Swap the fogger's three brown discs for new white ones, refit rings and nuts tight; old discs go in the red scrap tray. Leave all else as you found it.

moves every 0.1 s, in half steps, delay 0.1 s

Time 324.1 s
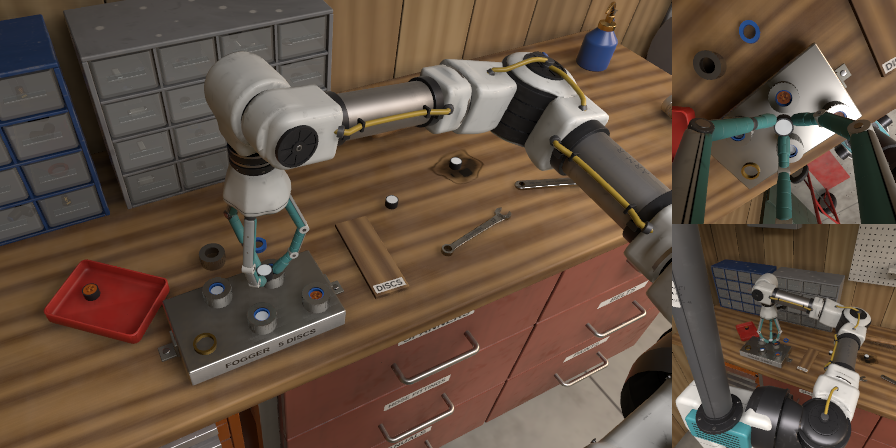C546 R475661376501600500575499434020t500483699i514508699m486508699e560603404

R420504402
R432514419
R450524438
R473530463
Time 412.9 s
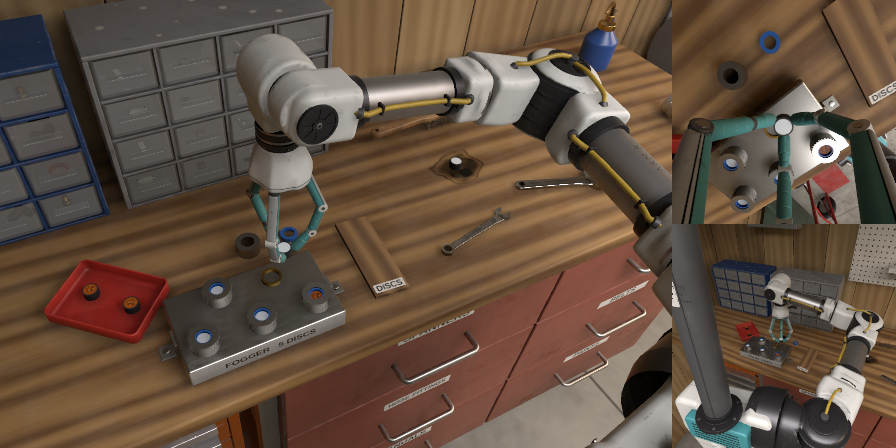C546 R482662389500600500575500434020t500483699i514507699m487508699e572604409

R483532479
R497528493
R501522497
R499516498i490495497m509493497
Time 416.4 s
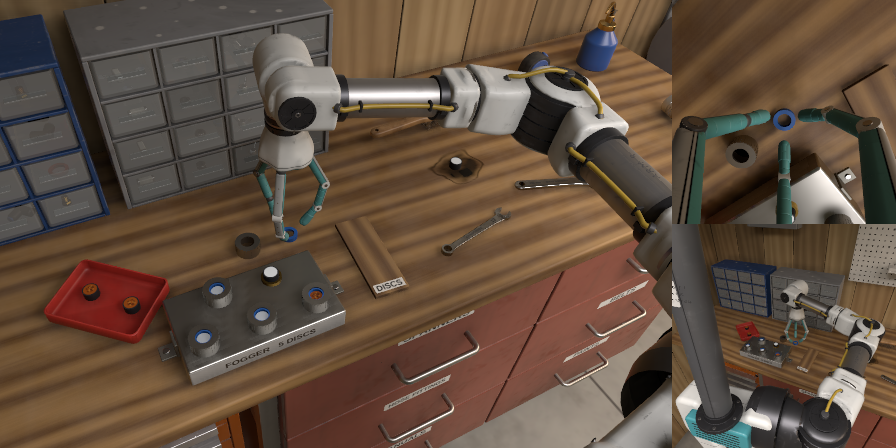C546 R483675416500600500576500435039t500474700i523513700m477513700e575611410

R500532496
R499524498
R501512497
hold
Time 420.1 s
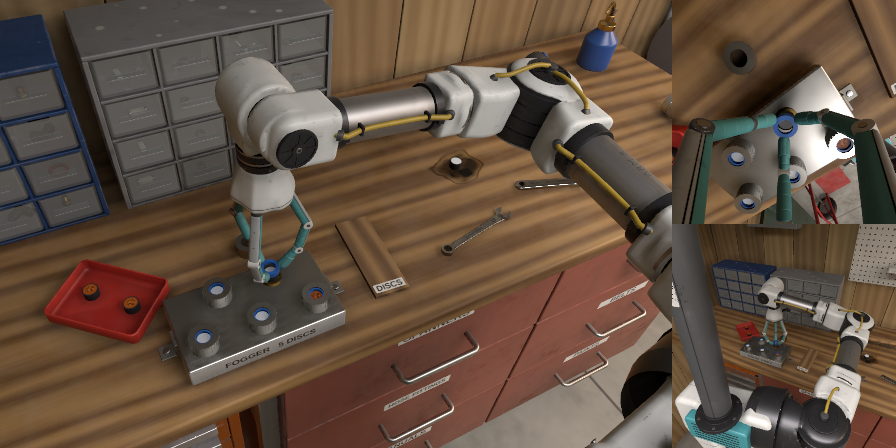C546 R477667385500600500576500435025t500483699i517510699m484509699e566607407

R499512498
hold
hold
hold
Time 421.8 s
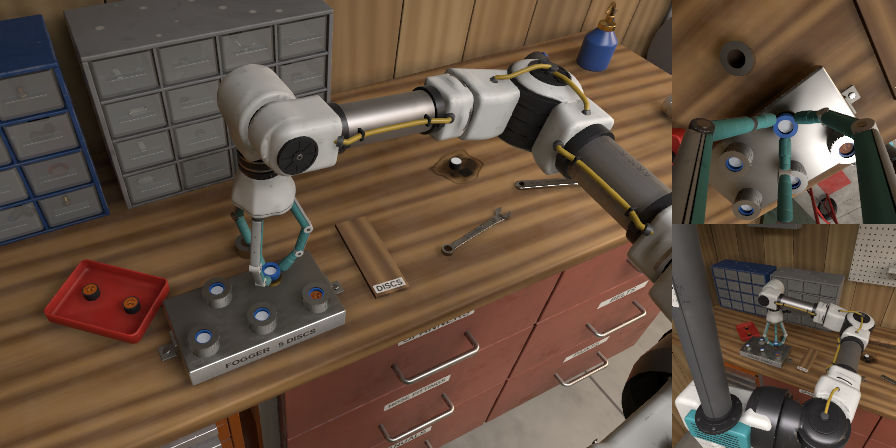C546 R477669386500600500576500435025t500483699i518510699m484510699e566607407

R500500496t500501500i500499500m501500500
Rt500499500i501500500m499501500
Rt500498500i501501500
Rt500498500i501501500m498501500
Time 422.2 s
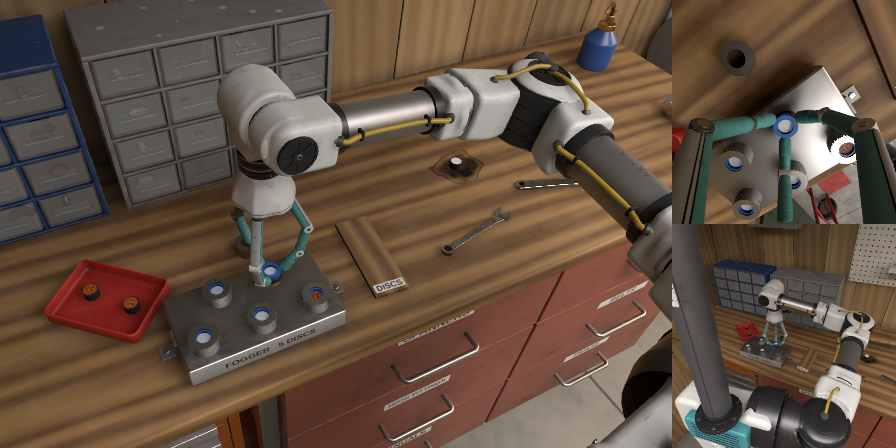C546 R478669385500600500576500435027t500482699i519510700m483511699e566607407

Rt500497500i502501500m498501500
R499498498t500494500i504502500m496502500
Ri502502500
Rm497500500
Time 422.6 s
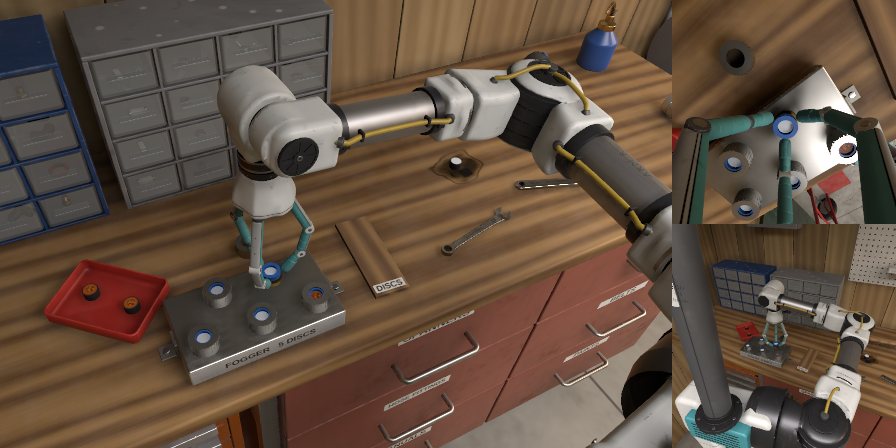C546 R478669385500600500576500435034t500478699i522512700m481513699e566607407

Rt500499500
hold
hold
R498482501t500495500i504502500m496503500
R495466508
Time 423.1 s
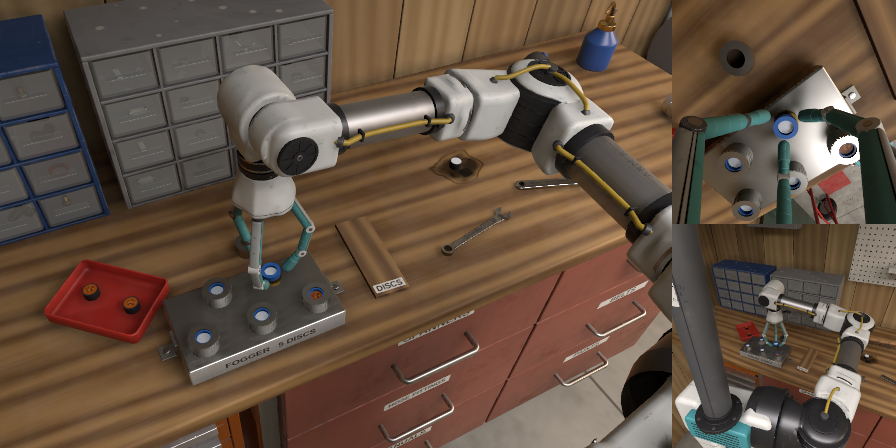C546 R478669385500600500576500435039t500474699i523513700m478513699e566607407

R482454531m497502500
R469458553500498500500
R459474576
R456496586
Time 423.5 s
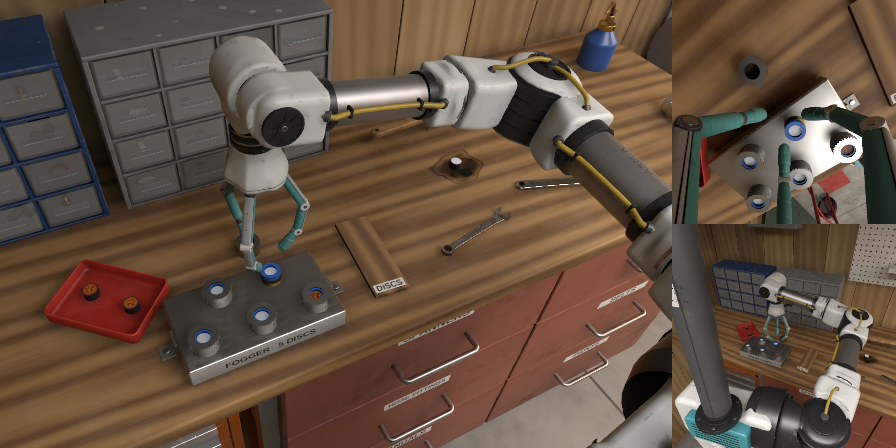C546 R474662392500600499576500435048t500470699i526515700m474515699e565604406

R460524580
R467546564e474520489
R477554541503498501500
R487546522
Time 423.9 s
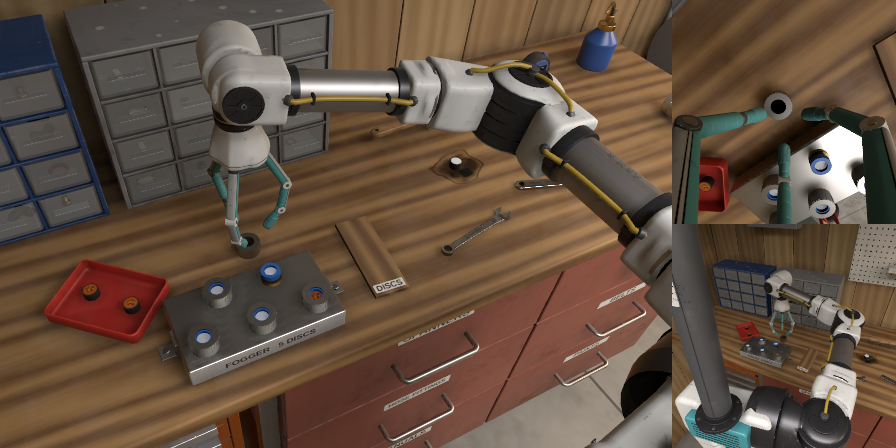C546 R467667405500600499576499436048t500470699i526515700m474515699e559606404

R496528506
hold
hold
hold
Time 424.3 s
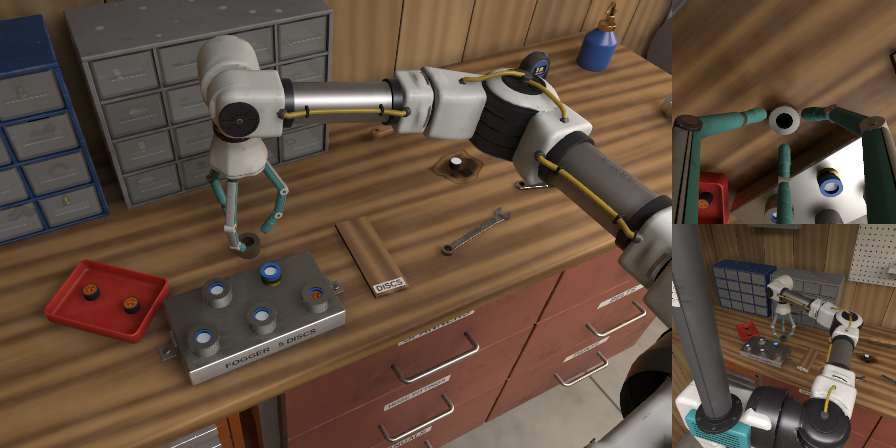C546 R466672408500600500577500436048t500470699i526515700m474515699e558608403

hold
hold
R499512496
R499526496
R499536496
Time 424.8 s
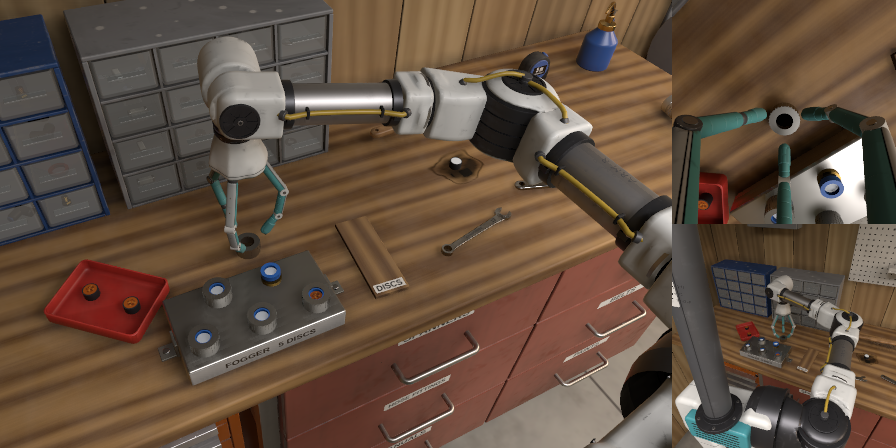C546 R466673407500600500577500436048t500470699i526515700m474515699e558609403

R499534496
R501526497
R501520497
hold
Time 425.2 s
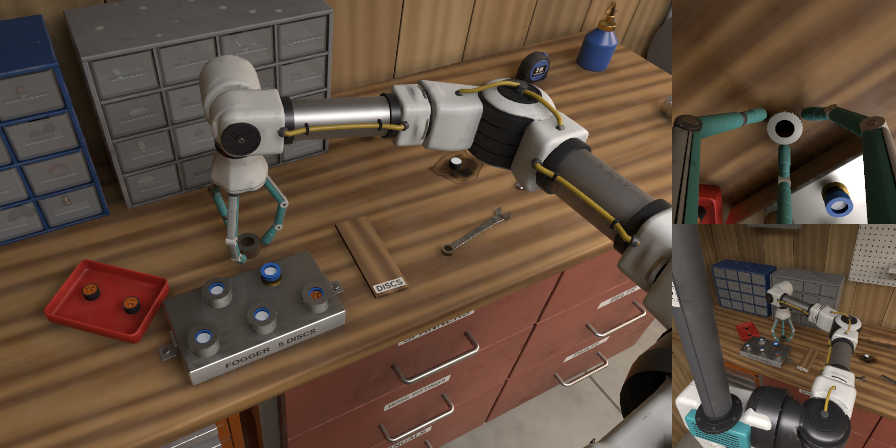C546 R466679407500600500577500436048t500470699i526515700m474515699e558612404

hold
hold
Rt500505500i495497500m504497500
hold
Rt500505500i495497500m504498500
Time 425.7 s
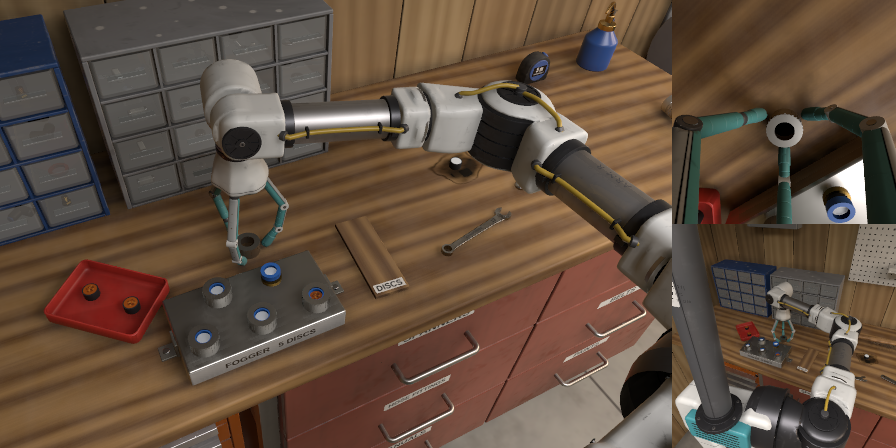C546 R466680407500600500577500436046t500471699i525514700m475515699e559613404

Rt500505500i495497500m504498500
Rt500501500i498499500m501499500
Rt500507498i490494497m510494497
Rt500514496i481489493m518489494
Rt500518494i476486491m524487491
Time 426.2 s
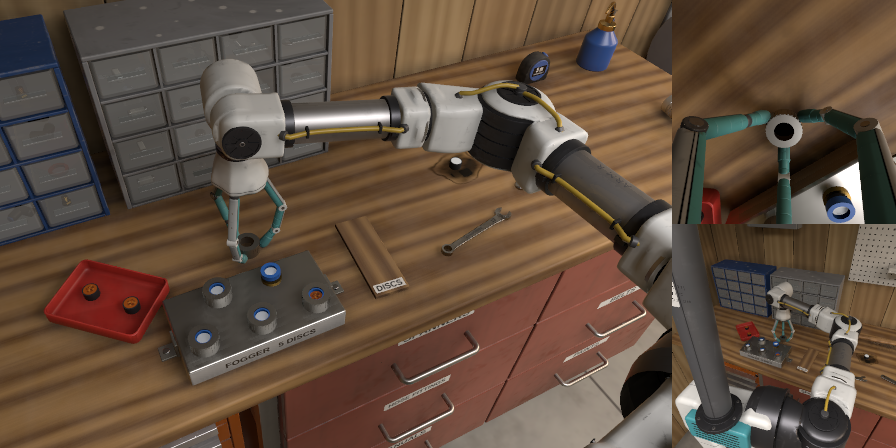C546 R466680407500600500577500436037t500476699i521512700m478512699e559613404

R500496496i477487491
R500490496
R501482497t500516495m522486491
R499474498
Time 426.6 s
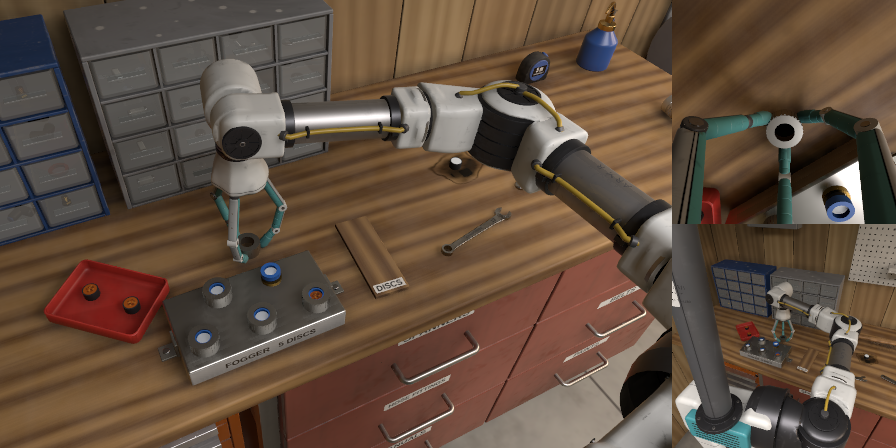C546 R466680407500600500577500436035t500477699i520512699m479513699e559613404

R499476498t500513496i481489493m519488493
Rt500510497i484491494m515490495
Rt500513497i482490494m518489494
Rt500515496i480489493m520488493
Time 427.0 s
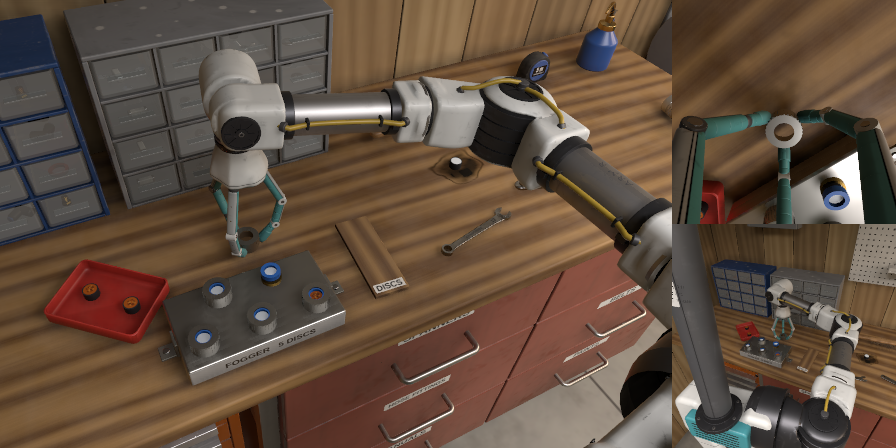C546 R466677407500600500577500436035t500476699i520512699m478512699e558611404

Rt500517495i478488492m523487492
hold
R500486496500492500500
R502468493500478500500
R506442483500460500500e500468500
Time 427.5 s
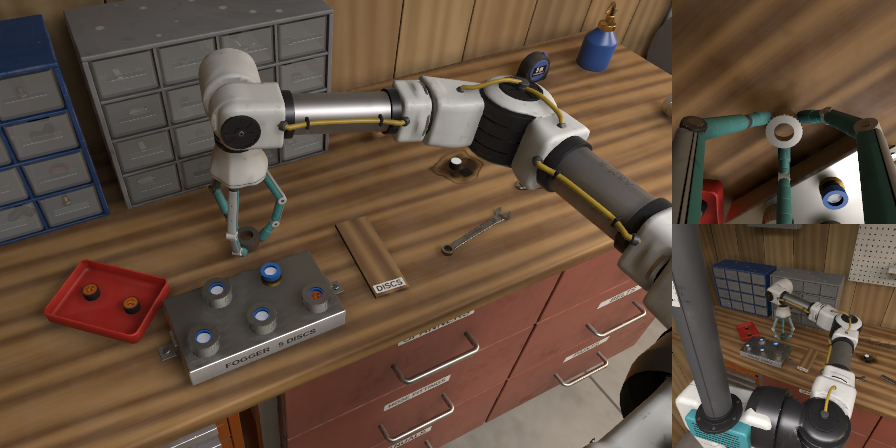C546 R466676407500600500579500438035t500477699i520512699m479512699e558611404

R516422468500448500500e512458504
R527420447500438500500
R538440427500434500500
R544468414500436500500
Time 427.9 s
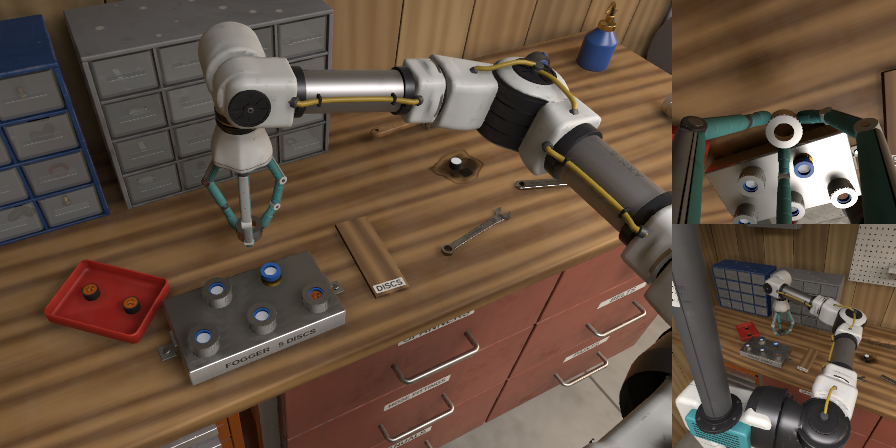C546 R469664401500600500594500466035t500477699i520512699m479512699e560605404

R546490409499440498500
R540506425499450498500
R525518448499466498500e516510507
R513524473500482500500
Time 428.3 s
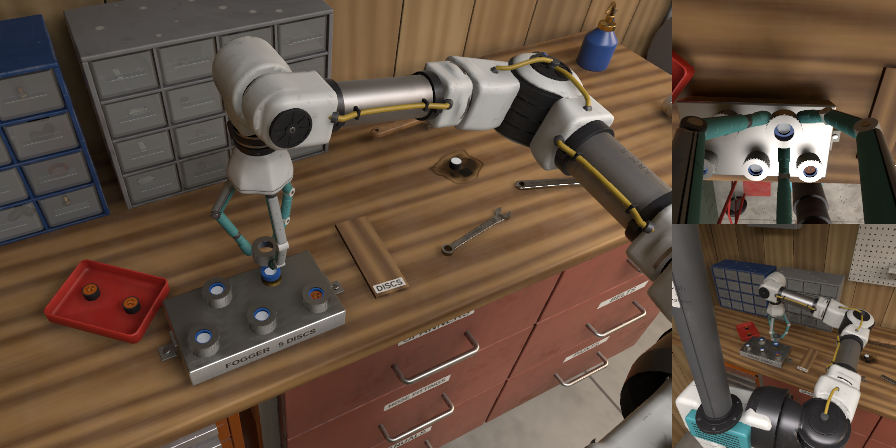C546 R477662388500600500600500500035t500477699i520512699m479512699e565605407

R504524488
R500520494
R499518496
R499518496
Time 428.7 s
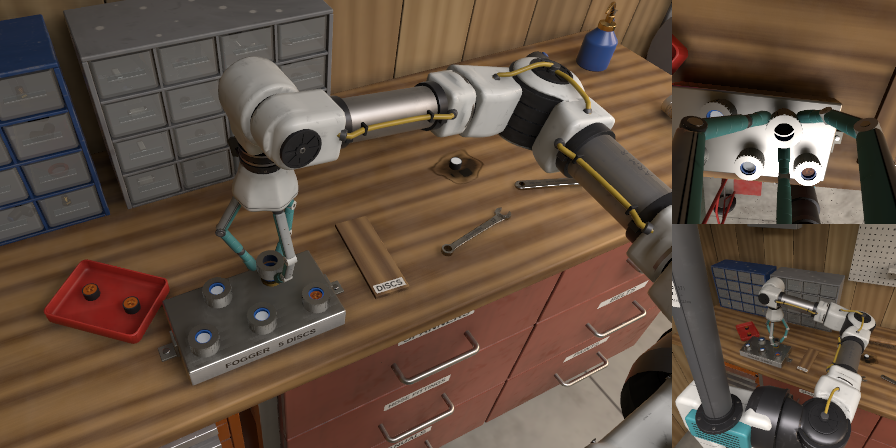C546 R478667386500600500600500505035t500477699i520512699m479512699e567606407

R501518497
R501514497
R499508498
hold
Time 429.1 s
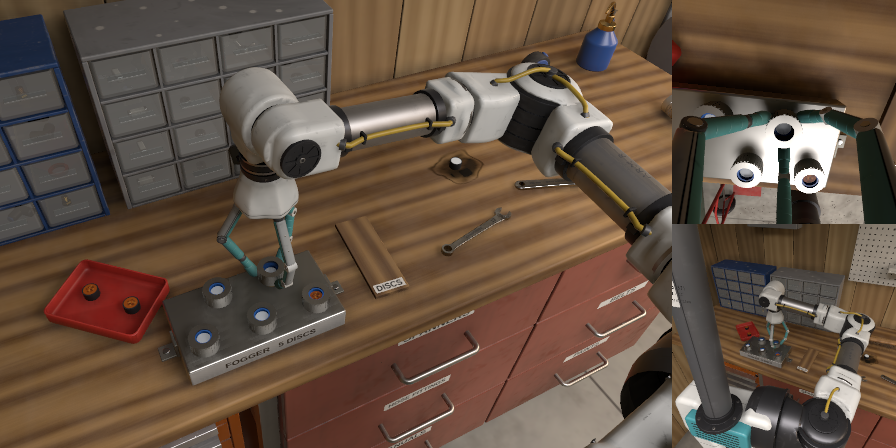C546 R478670385500600500600500505035t500477699i520512699m479512699e567608407

hold
R499498498500546500500
R499498498500592500500t500516496i477488492m522486492
R499500498500628500500e500496500
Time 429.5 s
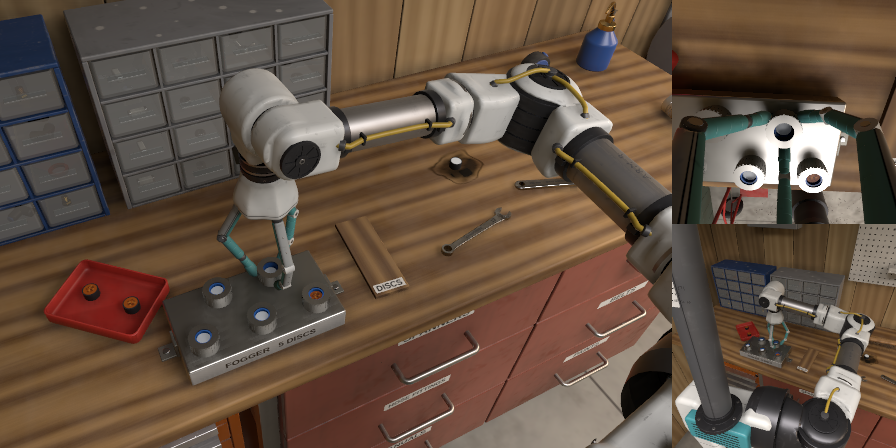C546 R478670385500600500600500491035t500477698i520512699m479513699e567609407

R499500496500636500500
R499498496500638500500
R499500496500638500500e500496500
R499500496500640500500
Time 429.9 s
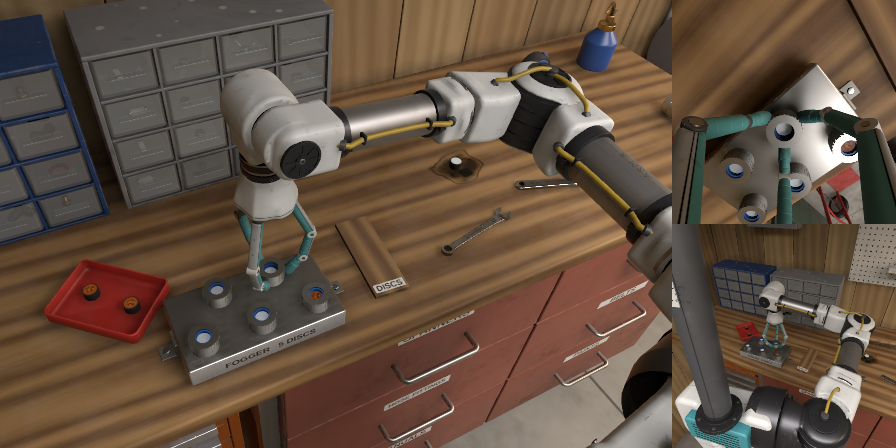C546 R478670385500600500562500422035t500477699i520512699m479513699e567608407

R499500496500640500500
R499500496500640500500i476488491m521484491e500494500
R497500497500640500500
R497498497500640500500
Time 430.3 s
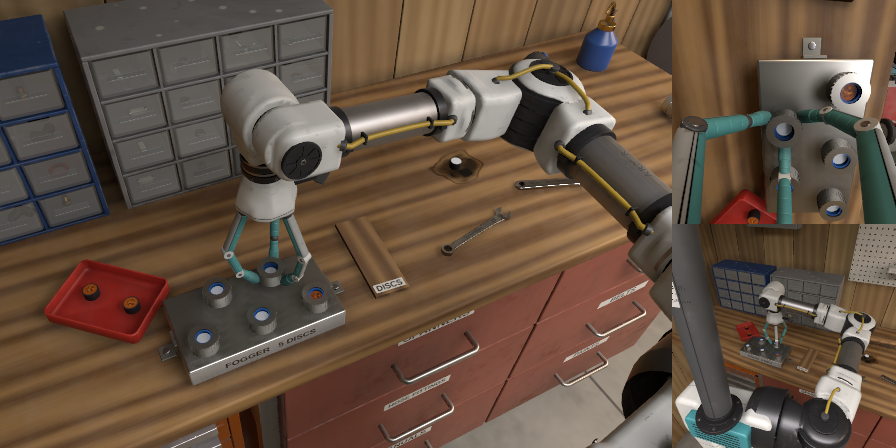C546 R478670385500600500483500401035t500477699i521512699m479512699e567607407

R497498497500638500500
R497498499500638500500e500494500
R497500499500638500500
R499500498500640500500e500490500
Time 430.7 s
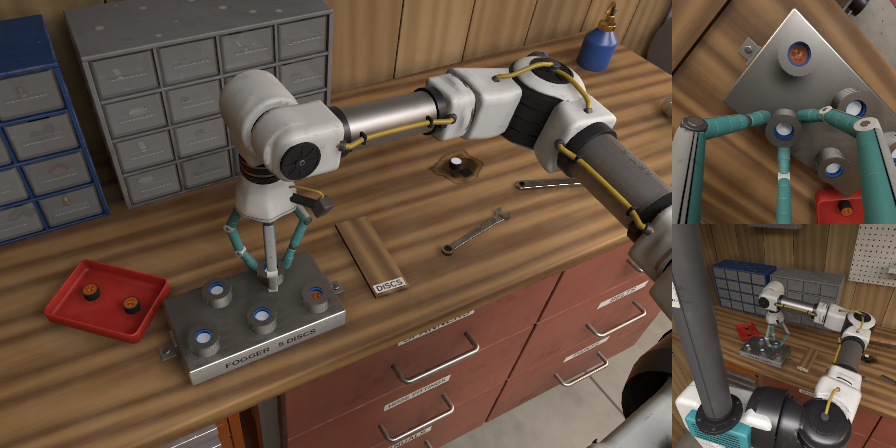C546 R478670385500600500416500446035t500476699i521511699m479512699e567606407

R499500498500640500500
R499498498500640500500
R499498498500640500500e504492500
R499498498500640500500
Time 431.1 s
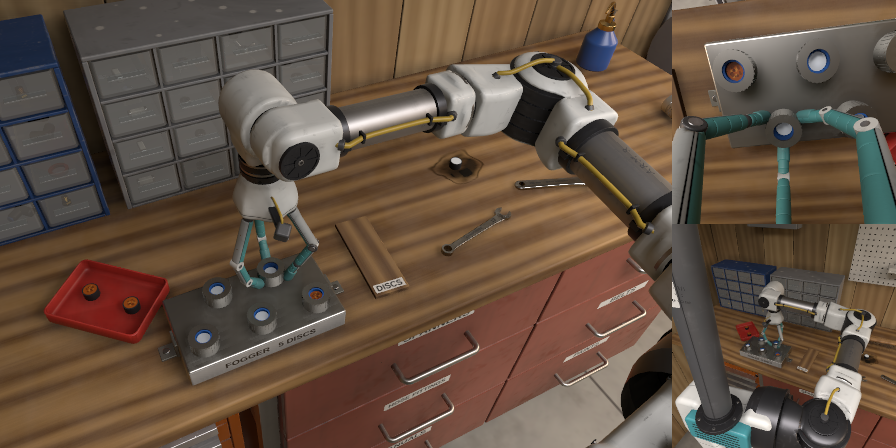C546 R478670385500600500404500527035t500476699i520511699m479512699e567605407

R499498498500640500500
R499500498500638500500e500492500
R499500498500638500500
R501498497500640500500
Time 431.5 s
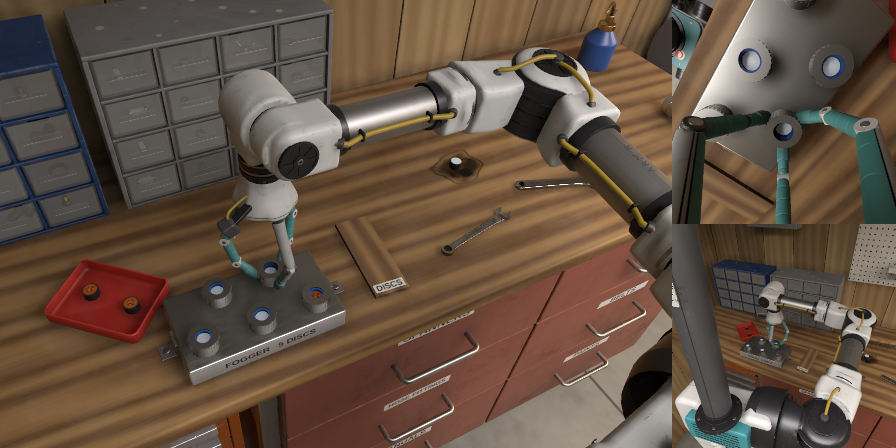C546 R478671385500600499456501590035t500476699i520511699m479511699e567603407

R500498496502640499500e502490499
R500498496502640499500
R500498496502632499500
R500498496500592500500i477489492m522486492
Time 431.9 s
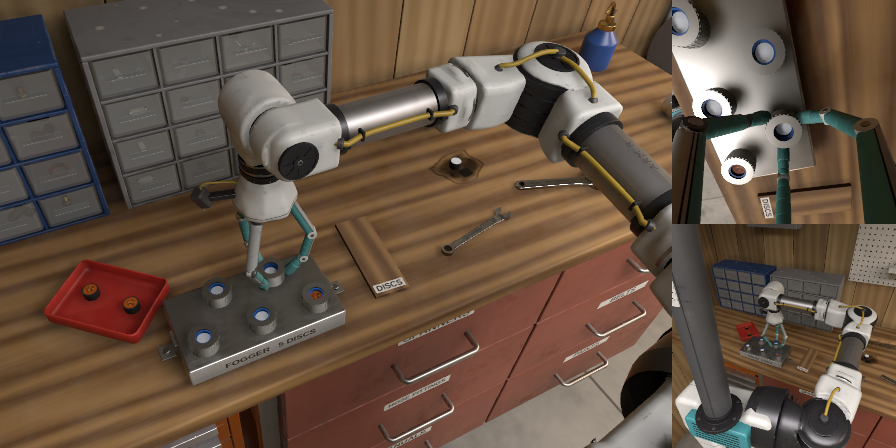C546 R478671385500600500538500593035t500476699i520512699m479512699e567601407

R500498496500548500500
hold
hold
hold
